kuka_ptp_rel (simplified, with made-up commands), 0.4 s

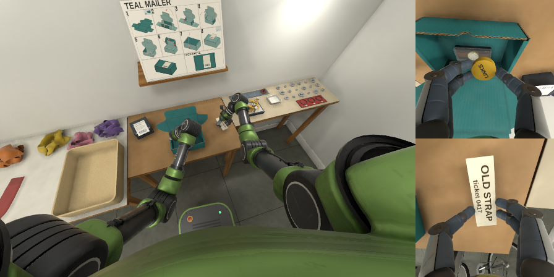R joints 9 33 57 39 -101 67, 663 -235 53, 12 3 -99, 27 -96 0, 36, tips 0 -26 145, 12 27 147, -12 27 146. L joints -30 14 96 -49 -108 -67, 568 67 122, 39 2 -92, -3 100 1, 38, tips 0 27 145, 12 -29 146, -12 -27 147. Torso joints 661. Base. Camera 102 -14 851, 51 -10 -86, -19 -98 0

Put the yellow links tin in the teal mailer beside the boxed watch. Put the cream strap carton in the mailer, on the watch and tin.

R: PTP_REL {A1 0.00, A2 0.07, A3 -0.15, A4 -0.01, A5 0.05, A6 -0.04}
R: GRIP(21.0)
L: PTP_REL {A1 -0.63, A2 4.66, A3 -10.64, A4 3.90, A5 -1.19, A6 2.15}
L: GRIP(22.5)
